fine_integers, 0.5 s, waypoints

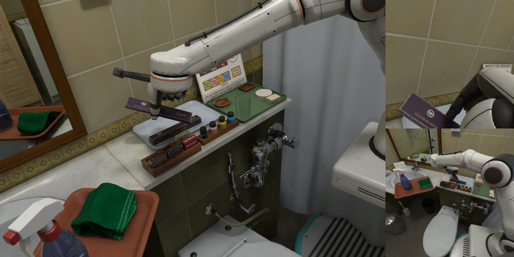R 628 424 145, 43 4 -90, 57 -79 24, 19, tips 21 39 176, 21 94 178, 9 64 89, -14 61 80, -32 60 72. Base. Camera -34 878 577, 63 -55 -55, -71 -69 -12
62835,42433,14496,27966,9721,6521,1871,2095,3905,17644,2104,9393,17781,946,6420,8940,-1429,6126,7970,-3153,5954,7237,0,0,0

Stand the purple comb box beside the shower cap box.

61532,46279,16485,27505,3328,12161,368,2193,5468,17248,2326,7871,17374,937,6390,8994,-1448,6161,7960,-3062,5874,7297,11,6,1
